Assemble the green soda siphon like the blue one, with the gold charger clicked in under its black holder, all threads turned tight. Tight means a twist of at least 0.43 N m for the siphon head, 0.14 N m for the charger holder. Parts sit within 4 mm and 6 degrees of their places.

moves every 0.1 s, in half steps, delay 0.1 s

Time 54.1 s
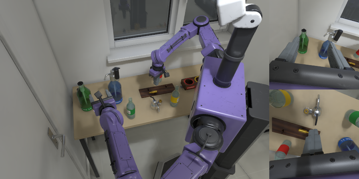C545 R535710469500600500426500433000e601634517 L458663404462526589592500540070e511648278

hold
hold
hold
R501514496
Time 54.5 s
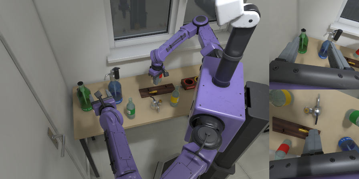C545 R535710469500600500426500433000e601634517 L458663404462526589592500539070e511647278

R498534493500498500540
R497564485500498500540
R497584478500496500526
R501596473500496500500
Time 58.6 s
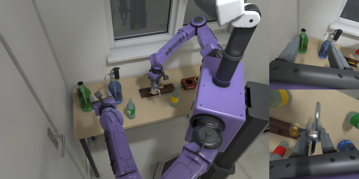C545 R534705472499600500428499430031e604634517 L458663404462526589592500539070e511647278

R512340563
R513358558
R510388546
R510420533
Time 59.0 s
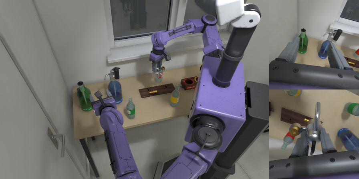C545 R536684481500600500428500430031e613633516 L458663404462526589592500539070e511647278

R505454519
hold
hold
hold
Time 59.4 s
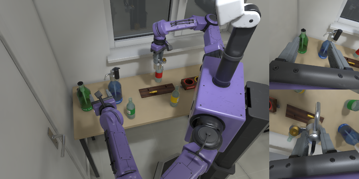C545 R537676484500600500428500430031e614632516 L458663404462526589592500539070e511647278

hold
B504500500
B515500501
B531500503
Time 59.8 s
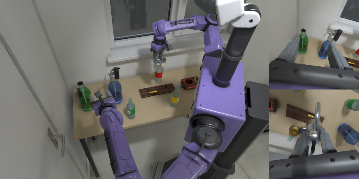C545 R536675485500600500428500430031e612632517 L457663405462526589592500539070e509647279

B545500506
B555501508
B560501508
B559501507
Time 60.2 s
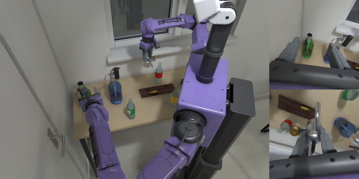C545 R513676492500600500429500429031e590632524 L436664410461526588591499541070e491647284

B552500504
B540500503
B524500502
hold
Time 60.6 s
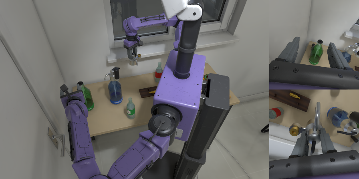C545 R495676497501600500430500429031e573632530 L418664415460526588591499542070e476647289

hold
hold
hold
hold
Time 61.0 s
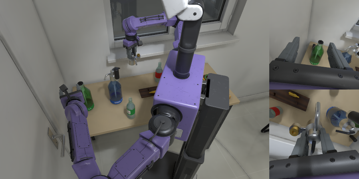C545 R497675496500600500430500428031e572632530 L421663413460526588591500542070e476647289

hold
hold
hold
hold
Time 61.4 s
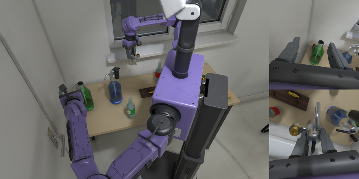C545 R496676496500600500430500429031e573632530 L420663414460526588591499542070e476647289

hold
hold
R487486510500486500500 L501514511
R475470519500472500500 L506528525502498501524
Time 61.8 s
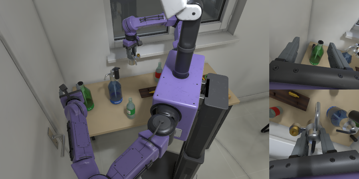C545 R496676497500600500431500428031e572632530 L420664415460526588591499542070e476648289

R455450531500446500500 L510552543
R436438536500426500500 L510574561503496502500
R419436533500406500500 L509596576506494502500
R407440524500394500500e421458484 L511612587509490505500
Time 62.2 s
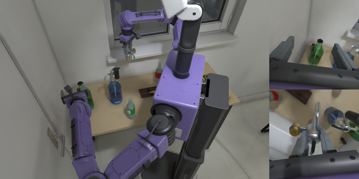C545 R486666503501600500468500405031e566625528 L422676425458524587590500544094e471657296

R405452512500386500500 L508622590511488506500
R406462500500384500500 L510626591511488506500
R409472493500382503500 L507628589511488506500
R413478485500382503500e413498478 L508626587509488505500
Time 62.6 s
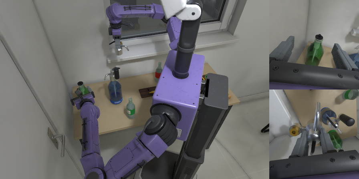C545 R472660503501600500524500403031e551620525 L423694438453518586588500548094e471681310

R414484481500382503500 L505618578506490505500
R416490477500382500500 L504604566505492504500
R419494474500384500500 L500580548
R419498470500384500500e416524467 L500558533
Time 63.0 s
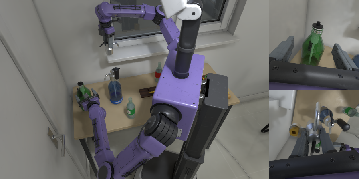C545 R458658500501600500579499438031e537620521 L423711450448515584585500552094e479699324

R422500467500384503500 L499532517502498501500
R423504465500382503500
R426508465500382503500
R427514463500382500500e426534452
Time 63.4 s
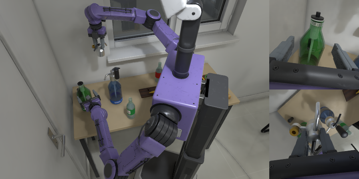C545 R445658495500600500600500499031e524625515 L423716452447514584585500553094e482702328

R428518459500384500500e427540448
R429524457500384500500e428546443
R432530454500384503500
R433536453500382503500
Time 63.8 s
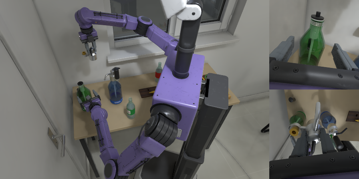C545 R432663487501600500574500567031e512631506 L423716452447514584585500553094e482702328

R437542448500382503500
R438548443500382503500e443548427
R440556438502384501500e449548422
R442564434502386501500e453548417
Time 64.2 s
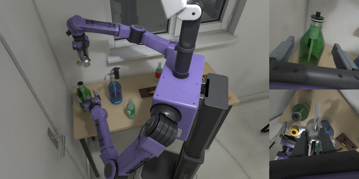C545 R423670480500600499526500597031e502639494 L423716452447514584585500553094e482702328

R449570432502394501500e459542420
R458572434499404502500
R468564444500426503500
R476550459500446503500
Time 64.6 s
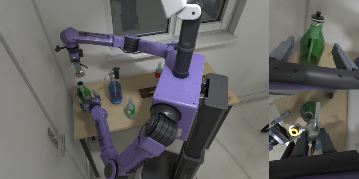C545 R416681469501600499471501596031e496645482 L423716452447514584585500553094e482702328

R487530475502470501500
hold
R498502496
hold
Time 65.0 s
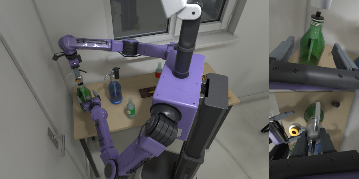C545 R414685466500600500458500591031e495646478 L423716452447514584585500553094e482702328

hold
hold
L492502514
L482504529
L468508554
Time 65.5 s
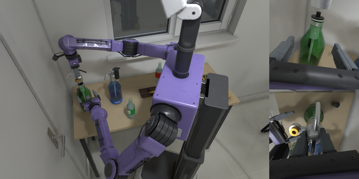C545 R414685466500600500458500591031e495646478 L422716454447514584585500553094e481702330

L460512568
L457512571
L462512564
L469508549
